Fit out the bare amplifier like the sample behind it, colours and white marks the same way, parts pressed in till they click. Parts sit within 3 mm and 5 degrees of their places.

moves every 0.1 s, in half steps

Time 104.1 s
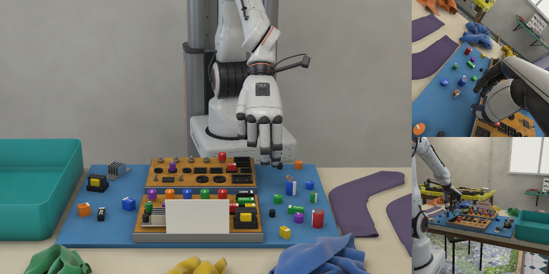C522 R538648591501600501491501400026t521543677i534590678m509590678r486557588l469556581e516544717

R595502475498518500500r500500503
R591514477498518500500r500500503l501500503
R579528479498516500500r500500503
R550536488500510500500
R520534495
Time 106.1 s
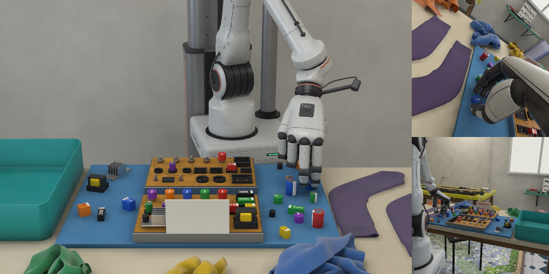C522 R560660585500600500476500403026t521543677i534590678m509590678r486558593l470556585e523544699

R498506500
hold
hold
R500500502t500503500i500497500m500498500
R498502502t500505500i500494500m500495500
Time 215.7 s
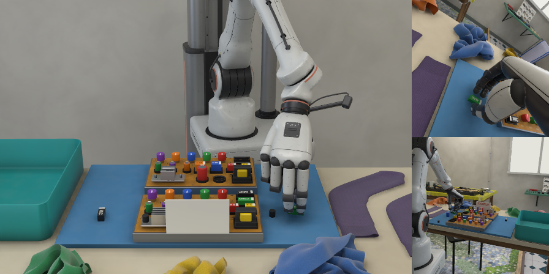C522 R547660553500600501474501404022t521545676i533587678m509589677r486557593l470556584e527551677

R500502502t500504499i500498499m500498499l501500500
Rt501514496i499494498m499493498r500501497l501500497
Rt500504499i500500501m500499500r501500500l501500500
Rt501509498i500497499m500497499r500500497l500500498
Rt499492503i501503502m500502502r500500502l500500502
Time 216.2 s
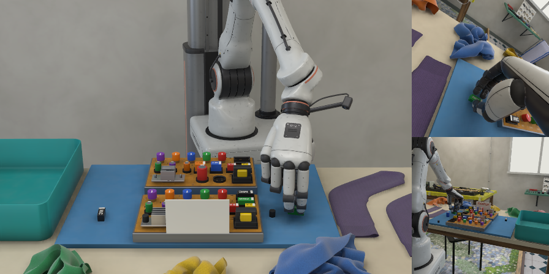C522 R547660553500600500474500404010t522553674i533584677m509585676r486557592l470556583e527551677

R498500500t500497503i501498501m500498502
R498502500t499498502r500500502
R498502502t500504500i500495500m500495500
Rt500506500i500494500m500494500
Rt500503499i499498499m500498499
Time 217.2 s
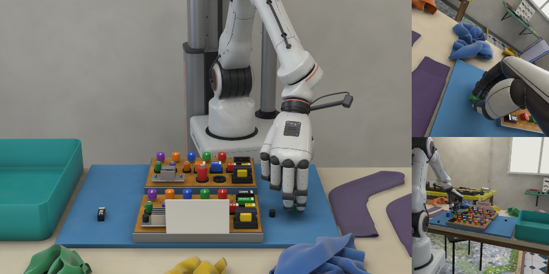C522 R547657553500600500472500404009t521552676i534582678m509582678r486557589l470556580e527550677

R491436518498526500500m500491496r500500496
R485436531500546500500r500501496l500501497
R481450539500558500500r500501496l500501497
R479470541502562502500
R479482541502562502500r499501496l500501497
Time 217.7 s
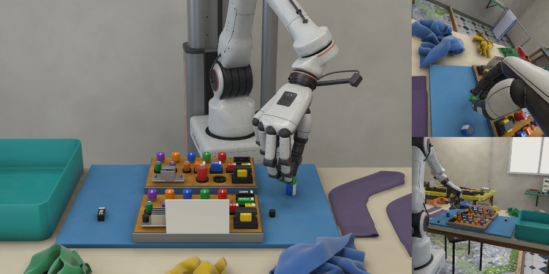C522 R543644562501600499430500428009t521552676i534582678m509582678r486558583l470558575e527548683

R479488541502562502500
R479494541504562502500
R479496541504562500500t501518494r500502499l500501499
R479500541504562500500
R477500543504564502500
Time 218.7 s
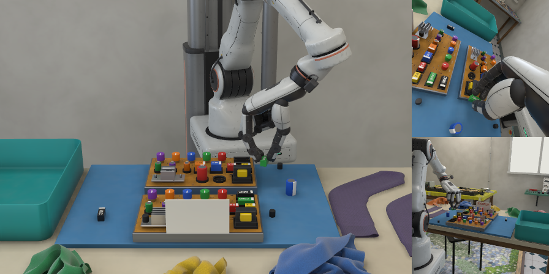C522 R531643584501600499408501539009t521552676i534581678m509582678r485561580l469560572e531553673

R477500541502562500500
R477502543502562500500
R477500543504564500500
R477500541504562500500
R477500541502562500500
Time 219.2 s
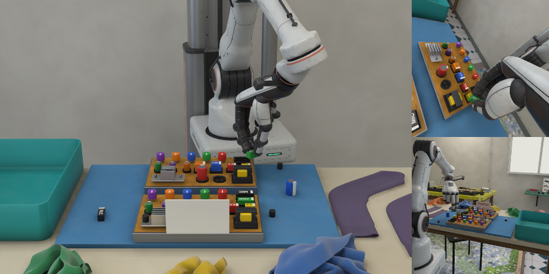C522 R526643595500600499447501585009t521552676i534581678m509582678r485561580l469560572e527554669

R477502541502562498500
R477502541502562498500
R479512541502558498500
R481524537502552498500
R487534524502536500500
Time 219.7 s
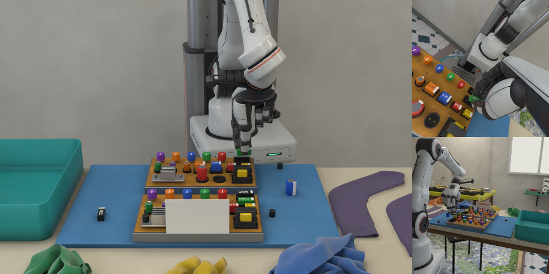C522 R520647606500600499498501600009t521552676i534581678m509582678r485561580l469560572e521552671

R494536510502516500500
R498524504
R498508504500500498500
hold
hold
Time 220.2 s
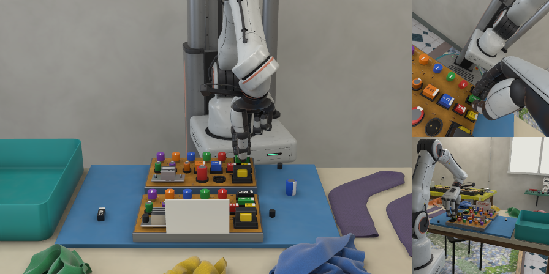C522 R520652606500600500502500600009t521552676i534581678m509582678r485561580l469560572e520553670

R500504500498502502500
R500510500
R500510502498502502500
R498506502
hold
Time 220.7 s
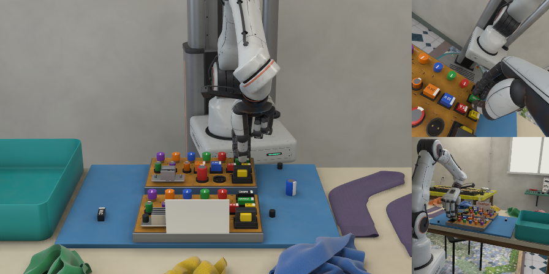C522 R520654606498600499504501600009t521552676i534581678m509582678r485561580l469560572e520553670

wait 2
R500498502t501509497i499495498m499495498
R500496502t501500500i500499500m500499500
Rt500499500i500501500m500501500
Rt500499500i500502500m500502500
R500496500t500499500i500503500m500503500
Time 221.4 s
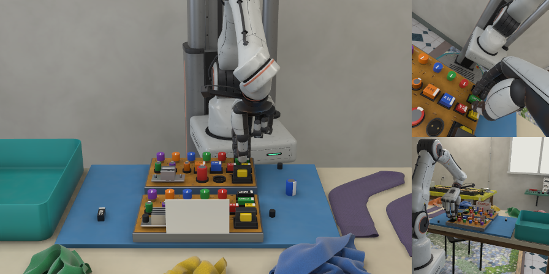C522 R520654606499600499503501600013t521549677i534583678m509584678r485561580l469560572e520553670

R500494500t500498500m500503500
R498490502502498498500i500502500m500502500r500500501l500500501
R498488504r500500504l500500504
R498492502502498498500r500500506l501497507
Rm500499500r500498505l501498504
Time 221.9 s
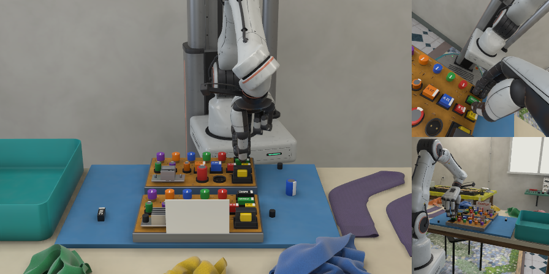C522 R520651606500600500502500600017t521548677i534585678m509586678r485561583l468559576e520553670

Rr501495506l501497507
Rr500496506
R500500502t500503500i500496500m500497500r500498507l501499506
Rt500505500i500494500m500494500
R500502502t500505500i500494500
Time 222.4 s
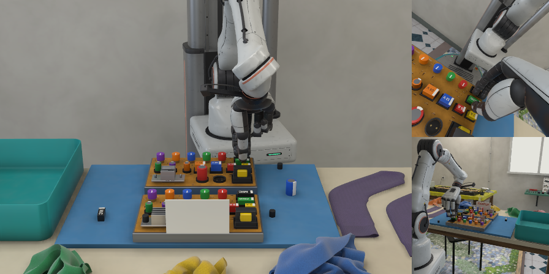C522 R520652606500600500502500600012t521550677i534582678m509583678r486557593l469556584e520553670

Rt500505500i500494500m500494500
R498502502t500505500i500494500m500494500
R498510502t500505500i500494500m500494500
R500518502t500505500
R500520500t500503499i499498499m500498499
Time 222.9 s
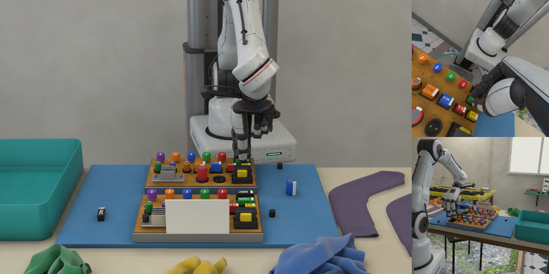C522 R520653607500600500502500600000t521555677i534574679m509576678r486557594l470556585e520553670

R498522498t500506497i499497498m500497498r500501498l501500498
R498524498500500500500t501510496i499495498m499495498r500500496l501500496
Ri499495498r500500496
Rr500500496l501501496
Rr500500496l501501496
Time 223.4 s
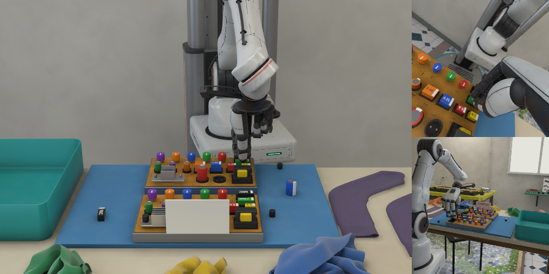C522 R520653607500600500503500600000t521558676i534574678m509576677r486557589l470556581e520553670

R500518498t501507498l500500498
R500506498t501502499i499500499m500500499r500500499l501500500
R498490496t501493500i501510501m500507500r500500503l500500502
R492466494500496500500t500487501i502514501m500513500l500500504
R482448489500490500500t500486502i500513501m500512501r500500503
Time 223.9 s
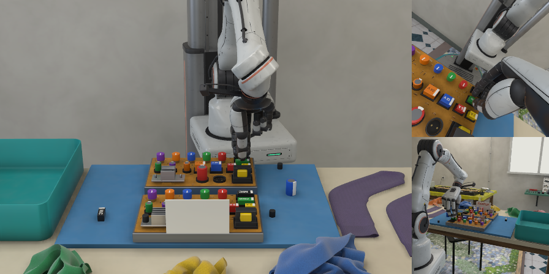C522 R519650606501600500501500600008t522553676i534582678m509582677r486557589l470557580e520553671

R455458473500476502500r500500503
R430476454500460502500t500497500r500500503l500500502
R416490445500452500500r500500503
R414498443500452502500l500499502
R416500447498454504500l501499501
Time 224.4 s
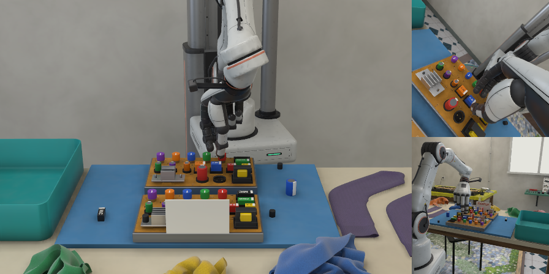C522 R502644594501600501466500594023t521545676i533588678m509589678r486556593l469556584e518556665

R416500445498452502500
R414498445498450502500
R414498445498450504500
R416496445496452504500
R416498445496452502500
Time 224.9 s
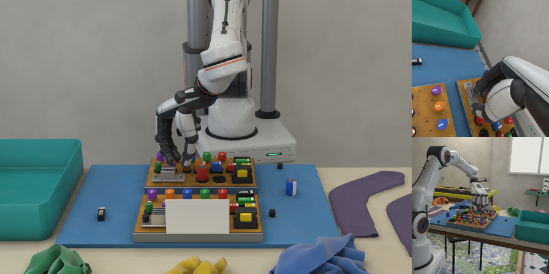C522 R479644578501600502428500569023t521545676i533588678m509589678r486556593l470555585e514559660

R414496445496450502500
R416496447496452502500
R416496445496452502500
R414498443496450502500
R416500445494452502500
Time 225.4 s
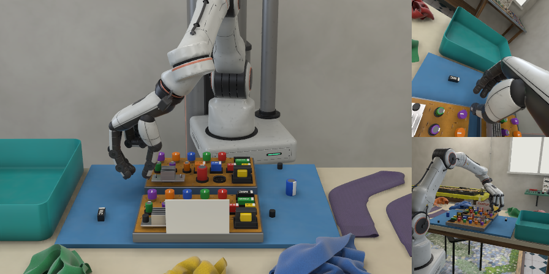C522 R455644563502600502404501529023t521545676i533588678m509589678r486556593l470555585e508562657

R418506449494454502500
R428528454494458504500
R441546462496466504500
R467548479496480502500
R486540492
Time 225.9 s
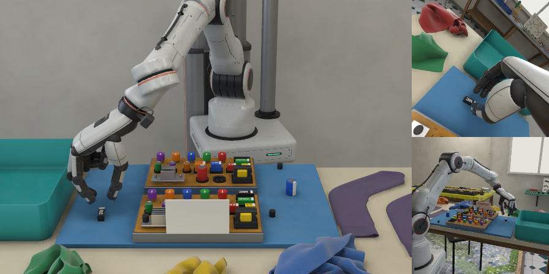C522 R438653551501600502400501496023t521545676i533588678m509589678r486556593l470555585e501566654

R496522500
R500506502496500502500
R500496502
hold
R500500502
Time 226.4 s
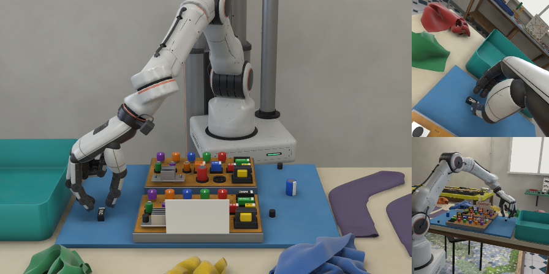C522 R437656551500600500400500495023t521545676i533588678m509589678r486556593l470555585e500566654

R502508500
R502516500
R502518500
R500510502
R500502502
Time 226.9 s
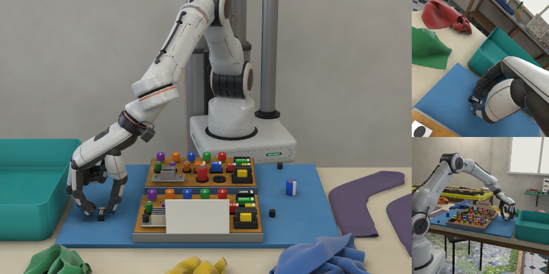C522 R438660551500600500400500495023t521545676i533588678m509589678r486556593l470555585e500567653

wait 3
R502498502
hold
R502498502
hold
hold
R502500502t500504500i500494500m500495500
R502502502
Rt500504500i500493499m500495500
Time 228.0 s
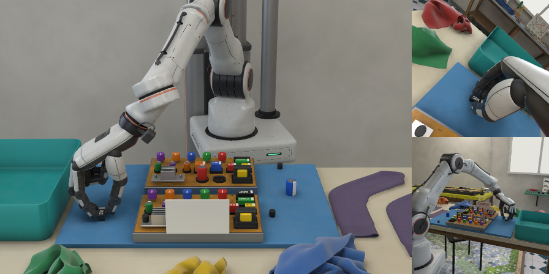C522 R438661551500600500400500495015t521548676i533583679m509585678r486556593l470555585e500567653

Rt500504500i500493499m500495500
Rt500504500m500495500
Rt500500499i500499500m500499500
Rt501507498i499498499m500498498r500501499l500500499
R502494504t501515496i499495498m500495497r500500496l500500496
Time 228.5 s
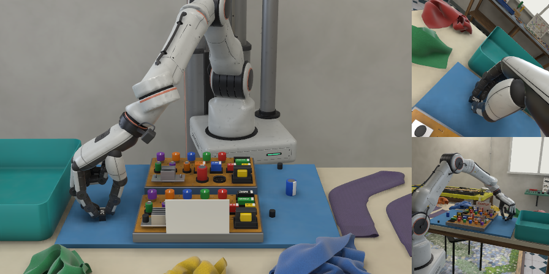C522 R438661551500600500400500495012t521549676i533580678m509582678r486557593l470555584e500567653

R502470504t502520494i498492497m500492496l501500496
R508442508500504500500t502518494r500500496l501501496
R529428523500516500500t502518494i498490496m499491496r500500496l501501496
R549428540500528500500r500500496
R566450552500536500500r499501496l500501497
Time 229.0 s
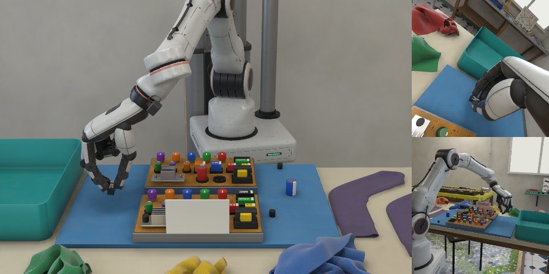C522 R445645557500600499401500510009t522551676i533580678m509581677r487557586l470557578e504562657

R574474558502542500500r499501496l500501497
R578492559504544498500
R580498561504546498500i499496499m500497499r500501497l500501497
R578500563504546498500r500501497l500501497
R564500552504536498500t499494503i501501502m501502503r500500511l501498510
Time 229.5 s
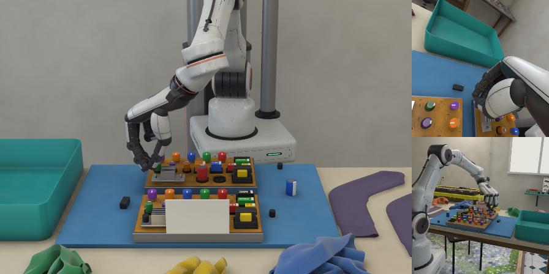C522 R466643573499600498413500549000t522561673i532575676m508574675r486558581l469558573e511558662

R531500527504518498500t499495504i501500502m501501504l501497511
Rt499496503i501499501m500500503
Rt500502501i500497500m500497501
R500500502t501504499i500497499m500497499
Rt501511496i499494498m500495497r500500497l500501497
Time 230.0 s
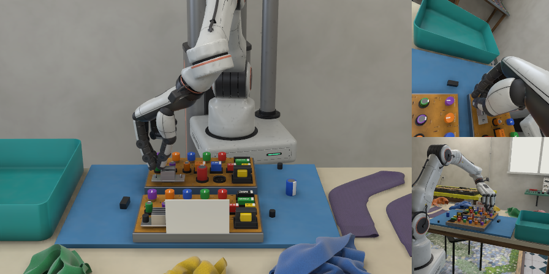C522 R469643574500600500415500553000t521558676i533573678m509574678r486557593l470555585e512558662

Rt501512496m499495497l501500497
Rt500499500i501510503m498490491r500500497
Rt500473505i500533506m498482473r500500499
Rt497442503i494558503m498483448r500500501l500500501
Rt496437499i492559497m500496440r500500503l500500502
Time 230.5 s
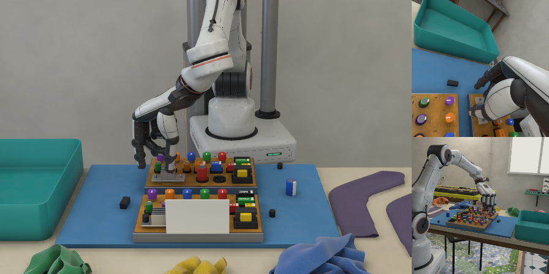C522 R469643574500600500415500553043t520521681i531617683m507553635r486557591l470555582e512558662

Rt501457497i490540494m502505462
Rt503479496i492521494m502505485r500500502l500500502
Rt502488497m501502495
Rm500502496
Rt500495499
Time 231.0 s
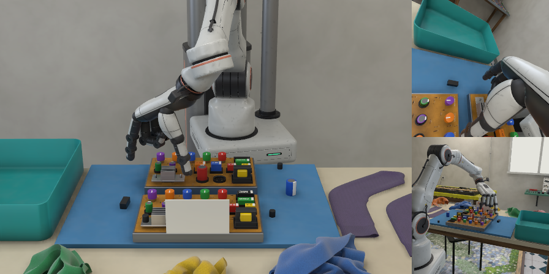C522 R469643574500600500415500553099t521485675i521648676m508561606r486557593l470555585e512558662

hold
hold
hold
hold
hold
R488498498496486502500t500504501i500490502
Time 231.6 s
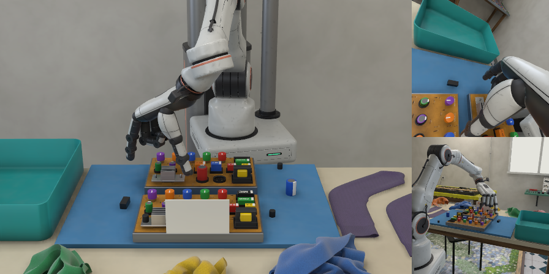C522 R468643574500600500415500552100t522484675i521648676m508562606r486557593l470555585e512558662

R474498493492470504500t500510501i500485502
R464498489488456504500t500514501i500482501
R457498485484444505500t500512501i500487500
R458496487482438505500i500488500
R462496489480436503500i500486501
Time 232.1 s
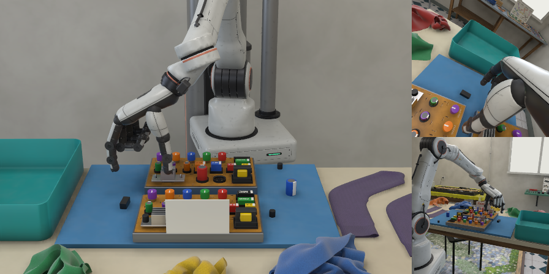C522 R458644569500599488400501505071t522501678i521623678m508562606r486557593l470555585e511551676

R466496491480438501500t499502498i500487500
R468498493480440497500t500508499i500488500
R472498495482444497500t500510500i500488500
R478496497484450497500t500511500i500488500
R484496499486460496500t500512500i500495500
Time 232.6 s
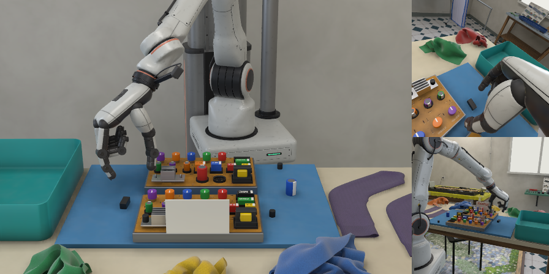C522 R451644567513596477411501454050t521512677i522604678m509561606r486557593l470555585e509546689

R484498499488466496500t500511500i500494500
R488498500490470496500t500511500
R490500500492474494500t500511500
R490500500494476494500t500512500
R492502498494474494500t500501499i500497499
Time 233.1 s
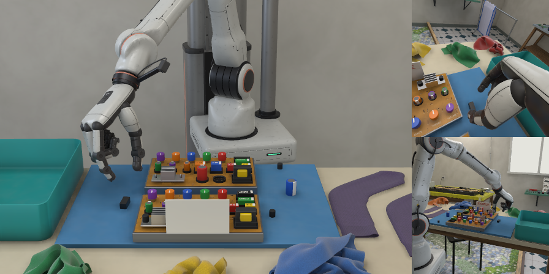C522 R449644566524594476427501432030t522529677i522600678m509561606r486557593l470555585e506547690

R494502498494472494500t500501500i500499500
R492502498492472494500t500504500
R492506498492468492500t500508499i500495499m500500499r500500499l500500499
R492510498494460490500t501514498i501487497m500500496r500500496l501500496
R494512496494454488500t500501500i499501500m500501500r500500501l501500500
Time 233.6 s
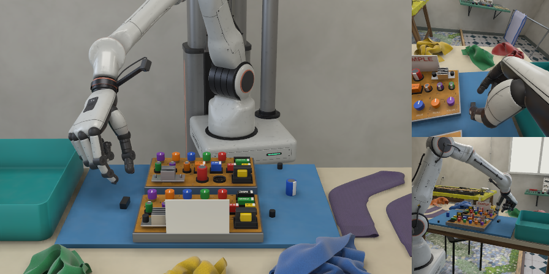C522 R447646565537591482453501412017t522538675i523592676m509561603r486557591l470555582e498550684

R494522496492450486500r500500502l500500501
R494536496491450484500m500500503
R496544496496462486500m500500501l500500501
R498542498498480492500
R502526502498492496500
